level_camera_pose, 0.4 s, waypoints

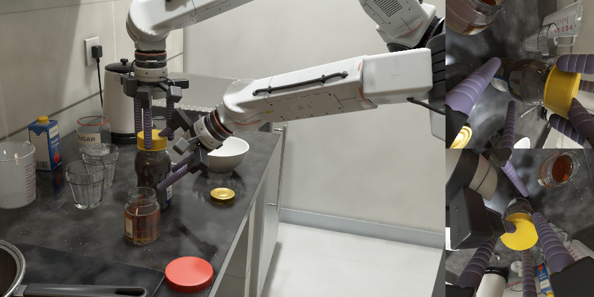R -138 347 912, 0 100 0, -8 0 -100, 64. L -120 415 908, -72 67 17, -65 -75 15, 92. Camera 506, 1 37 93, 100 -4 0
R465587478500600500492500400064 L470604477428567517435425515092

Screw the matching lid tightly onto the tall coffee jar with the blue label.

R466589478500600500431500428054 L470604477428567517435426515053
